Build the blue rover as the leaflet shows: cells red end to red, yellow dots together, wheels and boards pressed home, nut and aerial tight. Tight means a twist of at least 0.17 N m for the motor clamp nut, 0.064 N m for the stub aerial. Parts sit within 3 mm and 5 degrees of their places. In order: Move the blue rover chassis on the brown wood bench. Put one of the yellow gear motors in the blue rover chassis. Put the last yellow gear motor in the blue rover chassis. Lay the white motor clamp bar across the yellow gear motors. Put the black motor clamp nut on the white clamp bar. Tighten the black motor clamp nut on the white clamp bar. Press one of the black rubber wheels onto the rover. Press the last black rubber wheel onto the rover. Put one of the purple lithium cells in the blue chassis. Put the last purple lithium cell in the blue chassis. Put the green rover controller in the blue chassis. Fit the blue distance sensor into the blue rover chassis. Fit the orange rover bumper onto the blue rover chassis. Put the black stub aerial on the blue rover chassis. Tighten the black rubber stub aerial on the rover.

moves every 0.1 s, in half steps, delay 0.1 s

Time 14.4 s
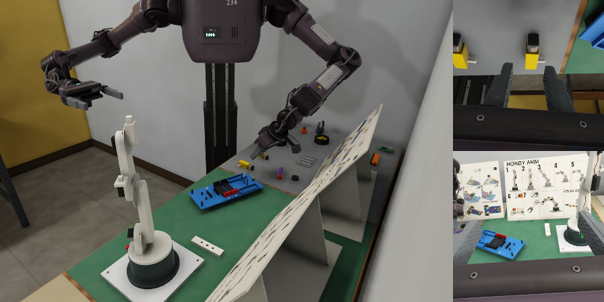C527 R412557444585510449448501414110e376530553 L526621477457582537433498425034e603540503

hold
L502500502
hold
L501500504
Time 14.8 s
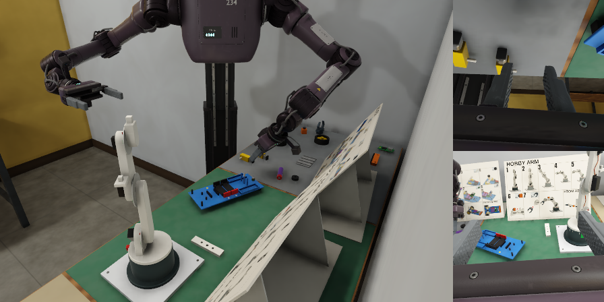C527 R412557444585510449448501414110e376530553 L526621478457582537434500425034e603540502

L498500523500504500500e504494499
L497504545500508500500e511488502
L494514562500510500500e510496510
L491524571500510500500e505506517
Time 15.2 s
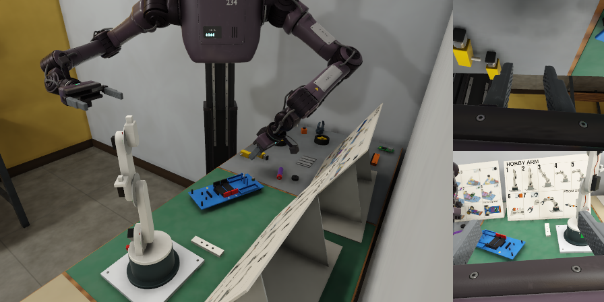C527 R411557443585510449448501414110e376530553 L526622482458582539432500427034e604539503

L487530558
L486534535500502500500
L486534523
L487528517
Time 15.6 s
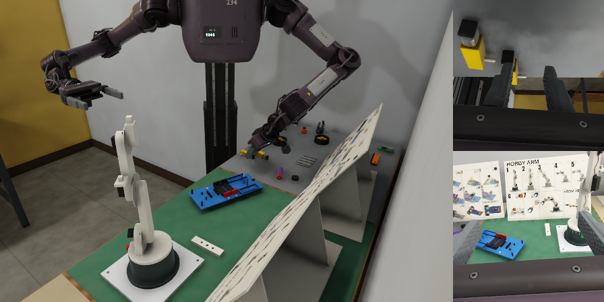C527 R412557444585510449448501414110e376530553 L523629494460582541429500430034e604542506

L494520511500500500475
L499514506
hold
hold
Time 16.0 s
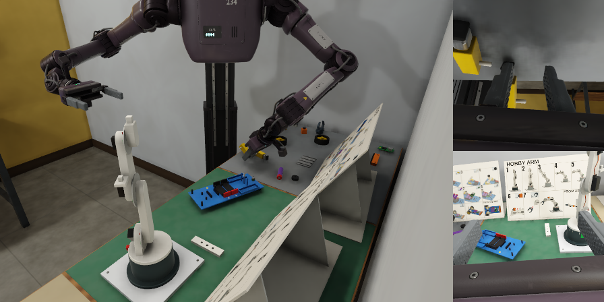C527 R412557444585510449448501414110e376529553 L521631496460581542428501430034e602543505

hold
hold
hold
hold
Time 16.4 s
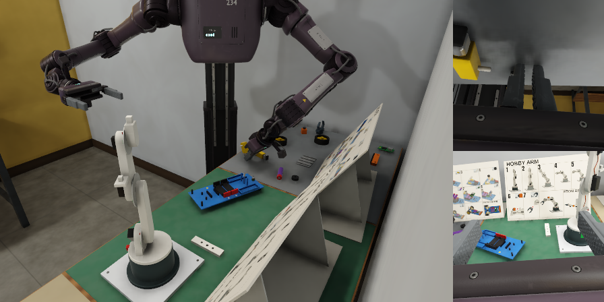C527 R411557443585510449448501414110e376530553 L520633496460582542428501430009e602544506

hold
hold
hold
hold
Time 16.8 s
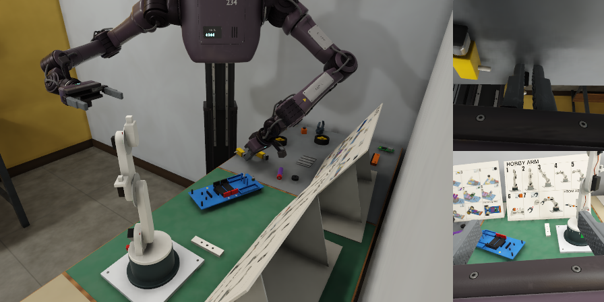C527 R412557444585510449448501414110e376530553 L520633496460582541428500430009e602544506

hold
L502500502500500500526
hold
hold
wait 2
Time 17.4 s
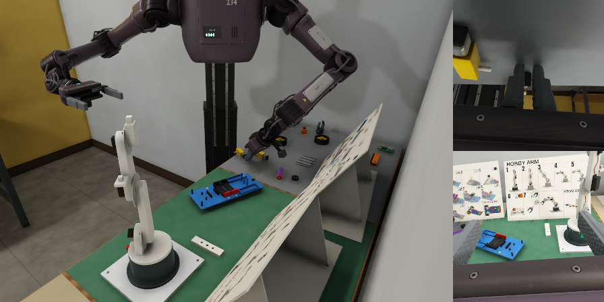C527 R411557444585510449448501414110e376530553 L521633496460582541428501430009e602544506

hold
hold
hold
L506492499
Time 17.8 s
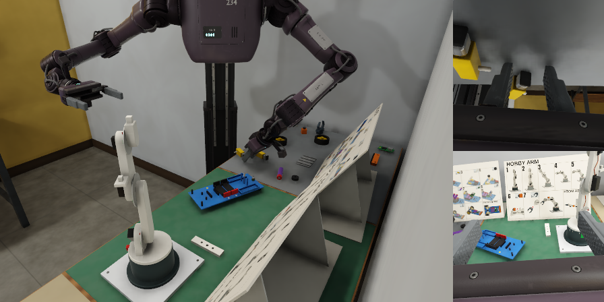C527 R411557444585510449448501414110e376530553 L521633496460582541428501430035e602544506

L511480492
L517468484
L521460482
L521460484
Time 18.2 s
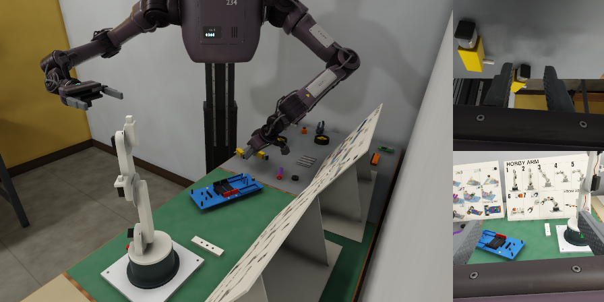C527 R411557444585510449448501414110e376530553 L523628494460582541428501430035e604542506

L517466484
L513478491
hold
hold
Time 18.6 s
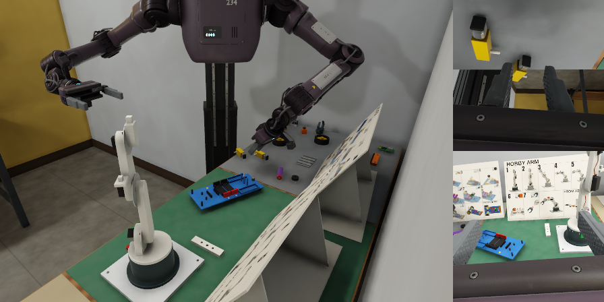C527 R412557444585510449448501414110e376530553 L526621491460582541428500430035e607538505

hold
hold
L491500518498514500500e491500483
L479502539498530500500e481500465
L470514555498538500500e467504453
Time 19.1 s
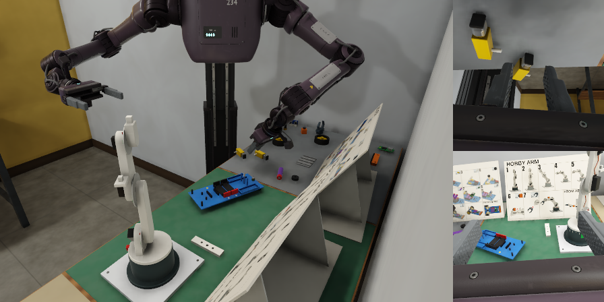C527 R412557444585510449448501414110e376530553 L525622493463582544423500436035e606538504

L467524561500538500500e457514457
L473530552500528500500e460522473
L483536540500516500500
L490534531
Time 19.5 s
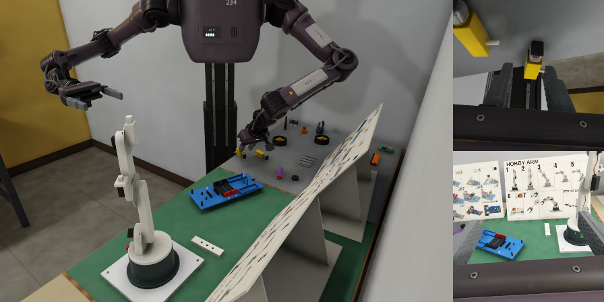C527 R411558443585510449448501414110e376530553 L518627504475582551410500456035e598541496

L494530522500502500475
L496516513
hold
L500500502
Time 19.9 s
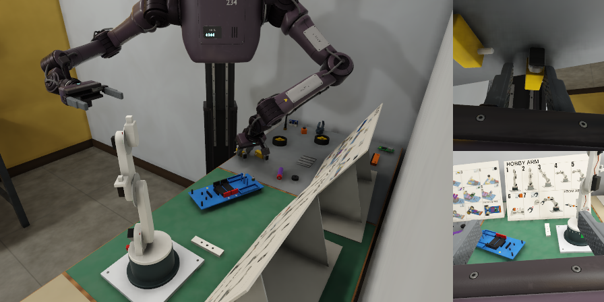C527 R412557444585510449448501414110e376530553 L516633508476582552409500458026e595544496

hold
hold
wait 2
L502480500
L502460500496500503500
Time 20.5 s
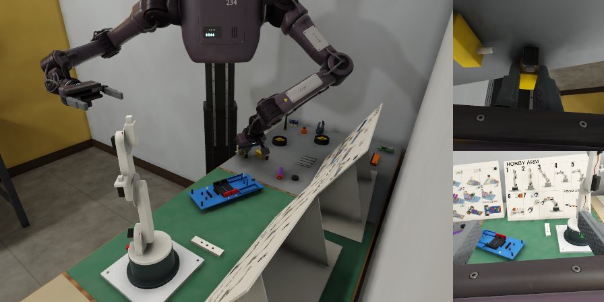C527 R411557444585510449448501414110e376530553 L516632508476582552409500458018e595544496

L502462500485510515500
L504474497470522526500
L505484493459528532500
L504492491456530535500
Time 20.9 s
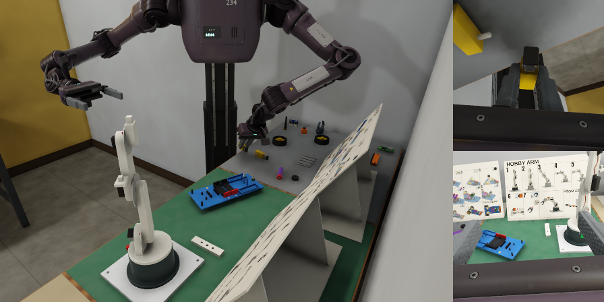C527 R411557444585510449448501414110e376530553 L517625507470586541407481470018e602540500

L506496489453530533500
L506496487449532530500
L506498489448532526500
L508498486448530524500
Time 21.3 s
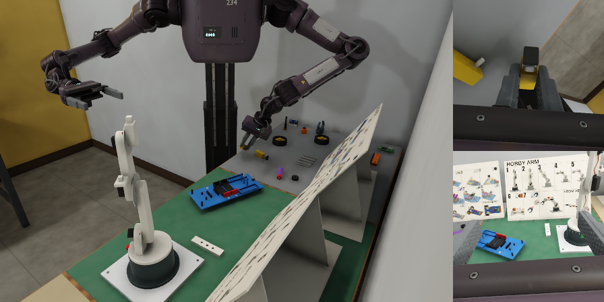C527 R412557444585510449448501414110e376530553 L517624504456588518411455505018e613533511

L508498486445530523500
L506500489443532521500
L508500486442530517500
L508500486441528513500
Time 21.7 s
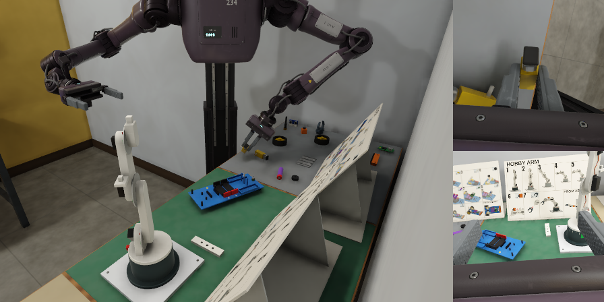C527 R412557444585510449448501414110e376530553 L519624501444582494425452545018e619526522

L506502487439528512500
L506504489439526510500
L506504491438524508500
L505504493442522505500
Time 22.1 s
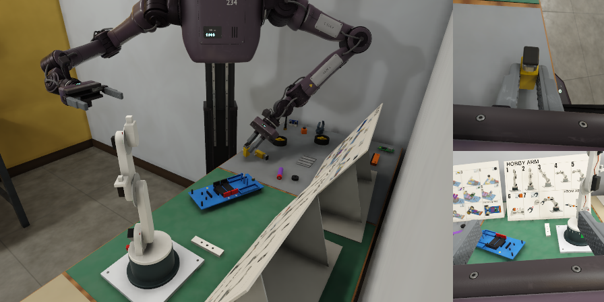C527 R412557444585510449448501414110e376530553 L520624498434570471440475576018e621524529

L503504495454516503500e492518500
L502504498468510502500
L502502500484504501500
hold
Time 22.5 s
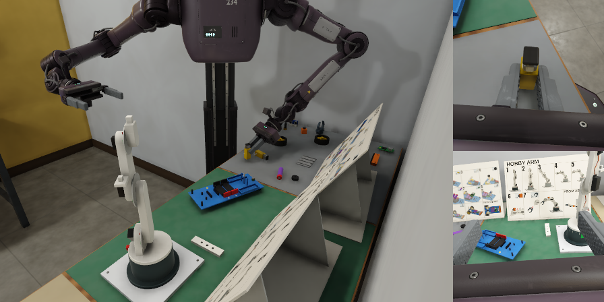C527 R412557444585510449448501414110e376529553 L521625496429557459450500586018e619528530

hold
L500500502500500500500
L500504502
L500506500
L498508500
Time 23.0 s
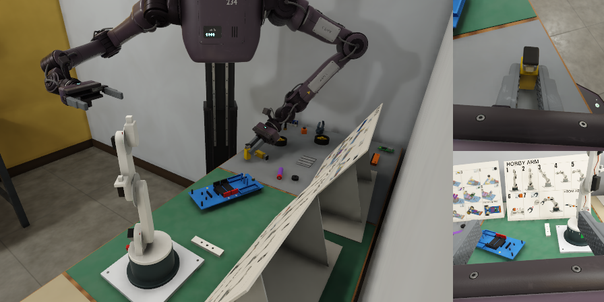C527 R412557444585510449448501414110e376529553 L521626497429557458449500586018e619529530

L500508502
L500508502
L500508502498500500500
L500508502
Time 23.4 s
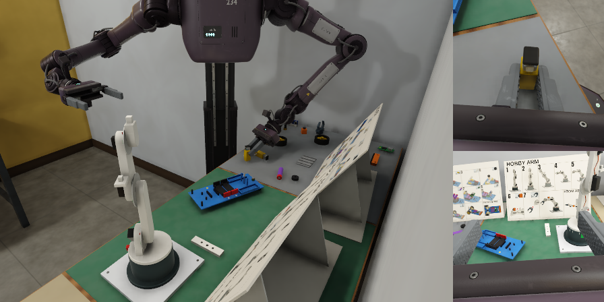C527 R412557444585510449448501414110e376529553 L520628496429557458449500586018e618530529

L501510504
L502500502
hold
hold
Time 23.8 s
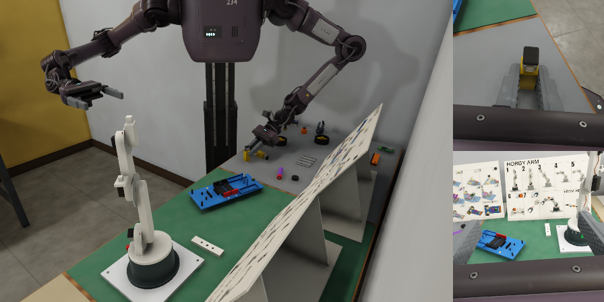C527 R412557444585510449448501414110e376529553 L520628497429556458449501586018e618531529

L500500502
hold
hold
L501500504500500500521
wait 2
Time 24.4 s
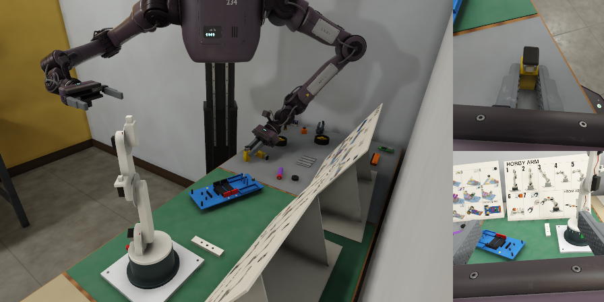C527 R412557444585510449448501414110e376529553 L520628496429557458449501586018e618531529

hold
hold
hold
hold
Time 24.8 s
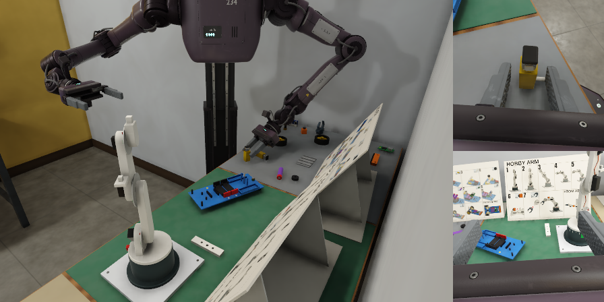C527 R412557444585510449448501414110e376529553 L520628497429557458449501586039e618531529

hold
R507496505514498497500 L520488510506492497500
R518498511532498496460 L545476520513484495500
R541508521550498494460 L573464510523470493500
R563522531564498492460 L599454493529458490500
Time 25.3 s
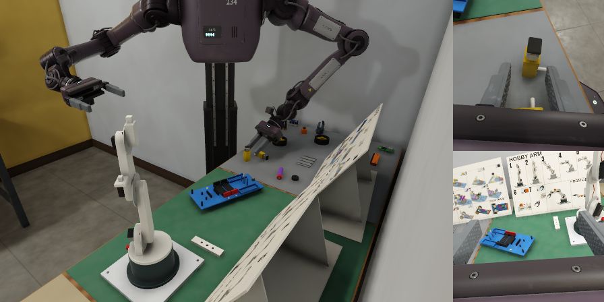C527 R414558445586516452449517415110e375529553 L527624499435562457442496581039e620526532

R581534537568500493460 L607450475528452488500
R588544542568502495460 L606450459525450491500
R592550545568504495460 L602450450521450492500
R597552547569506497500 L602450446517448493500
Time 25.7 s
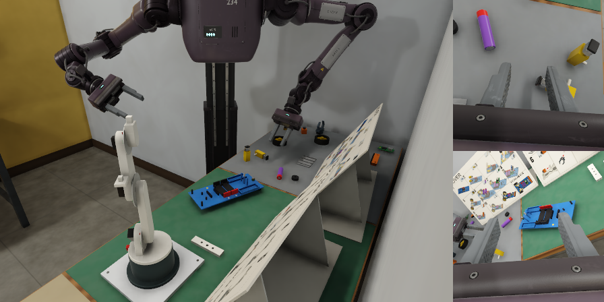C527 R432566453587534465451559436059e376530553 L550613492457576451416487552039e625504539

R597554547567508499500 L598452440513446493500
R597556547565510502500 L597456432509444492500
R597558549564512502500 L590462428505440493500
R595558547562512504500 L579470426503438495500
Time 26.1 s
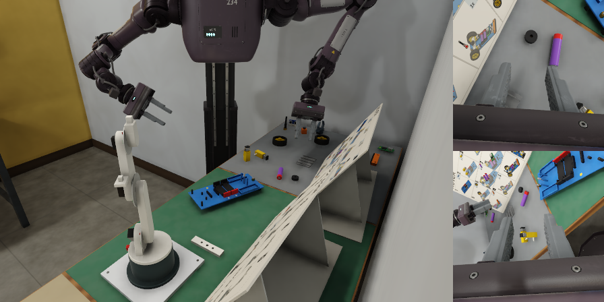C527 R454579463585548480448582477034e377534549 L572603478484582446401489512039e625489544

R595558547560512507500e513542453 L551484435499448496500
R595558547560514507500e527556452 L522500453497462496500
R595560547561516509500e542566453 L506504477498480498500
R593562547559516511500e556570455
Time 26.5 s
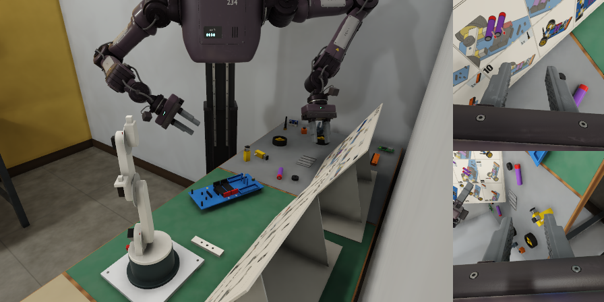C527 R476592473582558497444580522034e380543540 L582601465505582444403491477039e625493542

R593560547558516513500e569570456
R593562547558516515500e577568457
R593564547560516517500e578558450
R590564546561518519500e573544443
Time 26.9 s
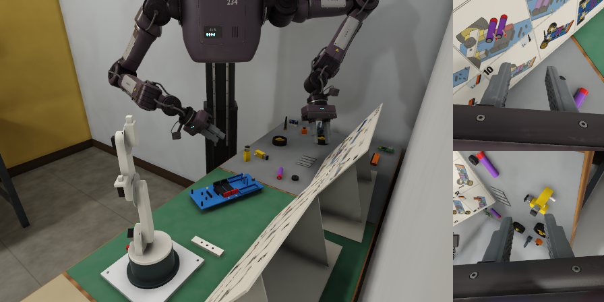C527 R497607484576563515442554561034e395558530 L582601465506582443403491477039e625494542

R584562543559520523500e575538447
R575560539556518524500e571528446
R553546531545514520500e556516453
R528530519532510516500e536508465
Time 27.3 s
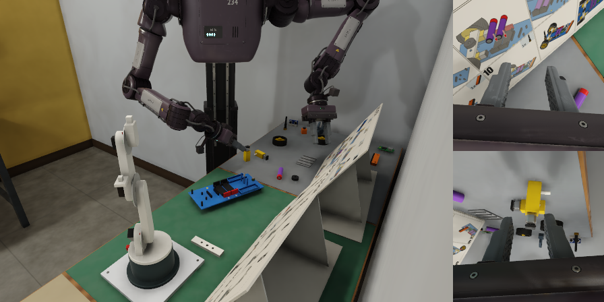C527 R515621493568565534446513583034e411567518 L582601465506582443403491477039e625494542

R510514510516506509500e516502479
hold
hold
hold
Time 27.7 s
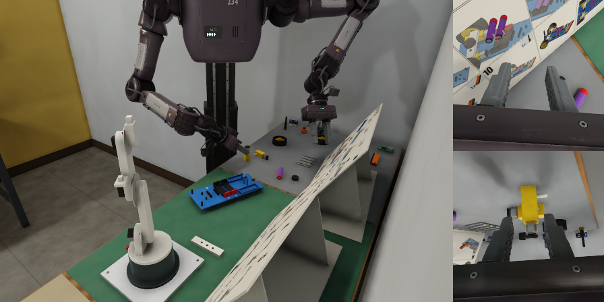C527 R518623494566565539449500586034e416567514 L582601465506582443403491477039e625493542

hold
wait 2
R496500503 L496498503
hold
hold
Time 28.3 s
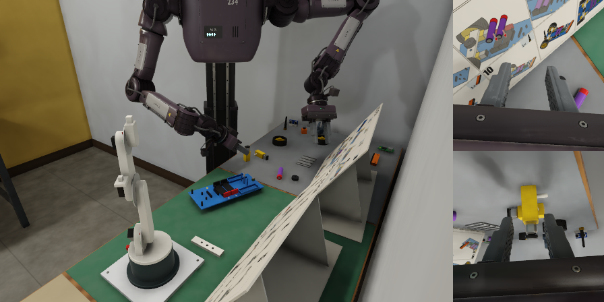C527 R518623494566565538449500586034e416567514 L582601465506582443403491477039e625494542

R498498500
hold
R500502502502504500500
R503506506502510500500 L496498501
R506508509500512500500
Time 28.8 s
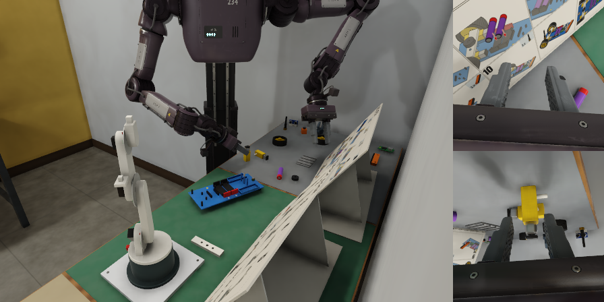C527 R518624494566564538450500587034e415567514 L582601465506582443403491477039e625494542

R506510509500512500500
R505508505500510498500
hold
R498498502500502500500
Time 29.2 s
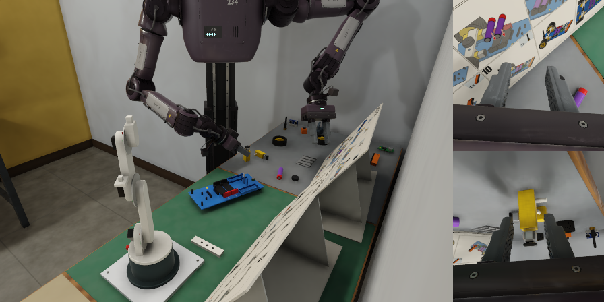C527 R519626496570564532458500591034e414568519 L582601465506582443403491477039e625494542

hold
R498500502500500500475
hold
hold
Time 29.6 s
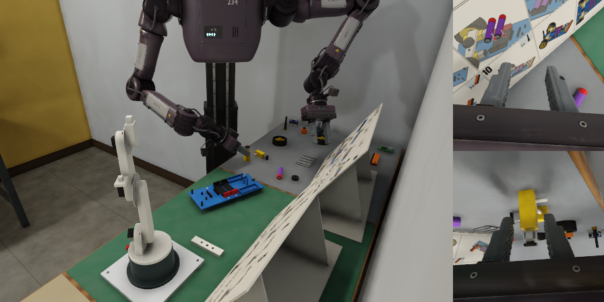C527 R519626496570564532459500591034e414568520 L582601465506582443403491477039e625494542

R498498500
hold
hold
hold
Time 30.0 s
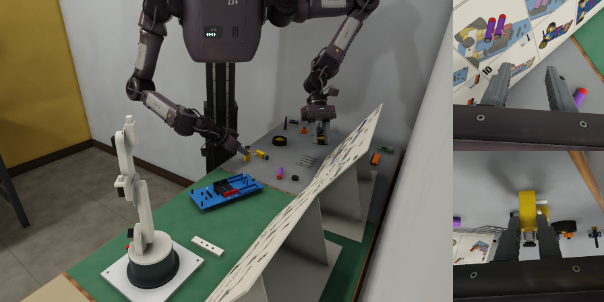C527 R519626496570564532459500591018e414568519 L582601465506582443403491477039e625494542

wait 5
R498498502
R501498504
hold
R498500502
hold
R498500500500500500517
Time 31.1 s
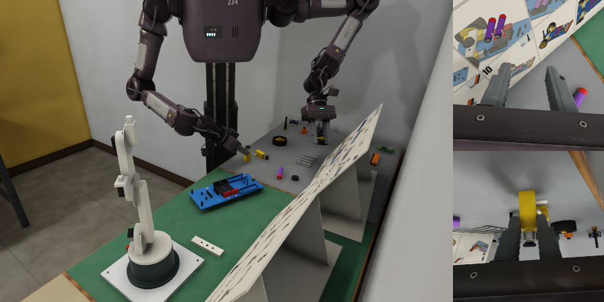C527 R519626496570564532458500591018e414568520 L582601465506582443403491477039e625494542

R498498500
hold
hold
hold
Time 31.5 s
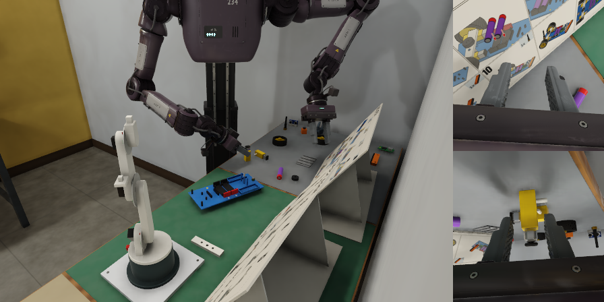C527 R519626496570564532458500591035e414568519 L582601465506582443403491477039e625494542

hold
R498500502
R501500504
R503500506
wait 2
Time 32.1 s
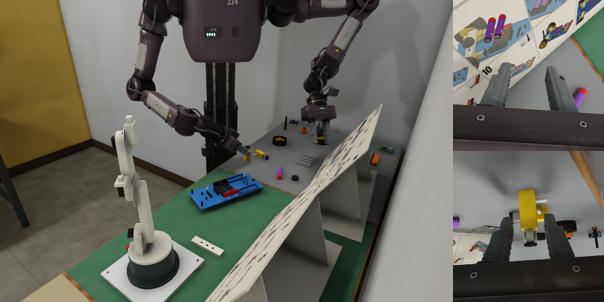C527 R520626496570564532458500591035e415568520 L582601465506582443403491477039e625494542

R498500502500500500475
hold
R498498500
hold
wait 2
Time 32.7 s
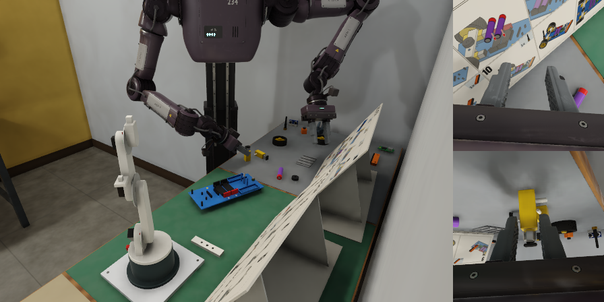C527 R520626496570564532458499591019e415568520 L582601465506582443403491477039e625494542

hold
hold
R498478502
R498456500496498499500
R497448494482484493500
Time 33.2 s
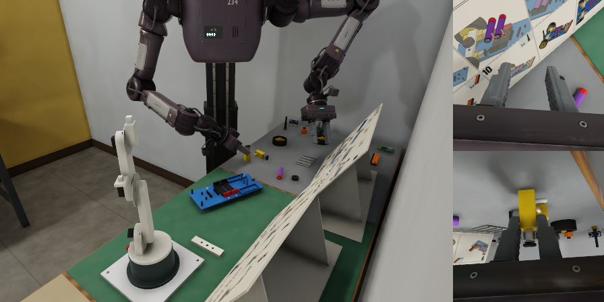C527 R520624496570564532459499591018e414568520 L582601465506582443403491477039e625494542

R498450488467468486500
R498458478458458484500
R496468468454456482500
R496476460453454480500
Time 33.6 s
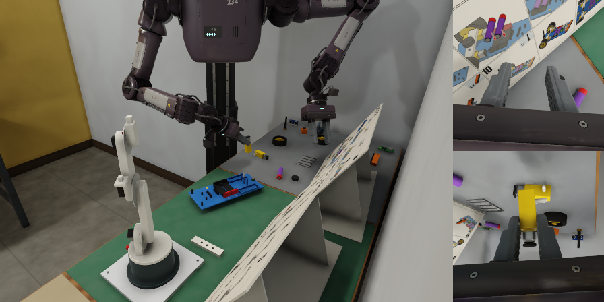C527 R520614493568566532442523578018e412566514 L582601465506582443403491477039e625494542

R496480458453454480500
R496484456454454482500e495476434
R493488454456454482500
R494490450456454482500
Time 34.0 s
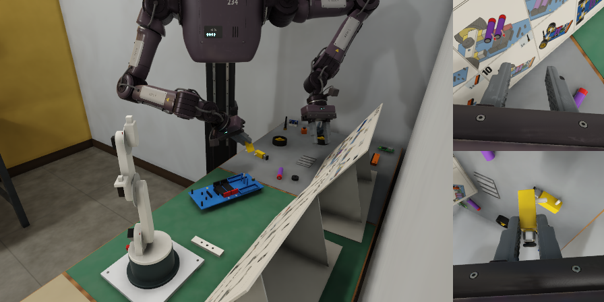C527 R520609484566567532426554540018e412562501 L582601465506582443403491477039e625494542

R494492450456452482500
R494494450456452482500
R494496450456452482500
R494498450456452482500
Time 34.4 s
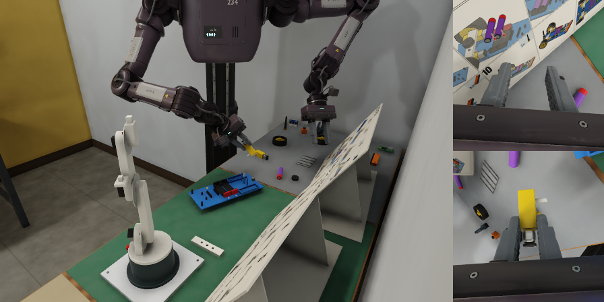C527 R519608472564569533429570491018e413557490 L582601465506582443403491477039e625494542

R494500448455452480500
R494502448455452480500
R494506450456450482500
R494508450458450482500
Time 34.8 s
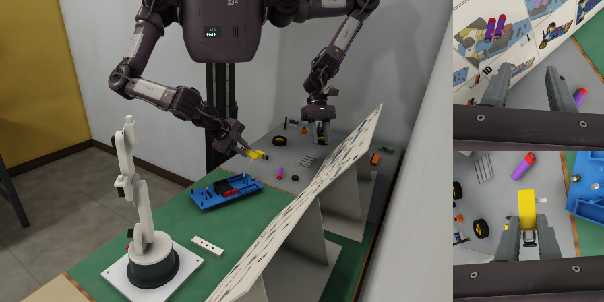C527 R518608460562571533452568444018e416552481 L582601465506582443403491477039e625494542

R495508452458450482500
R495512452458450482500
R495516454458448482500
R496520456458448482500
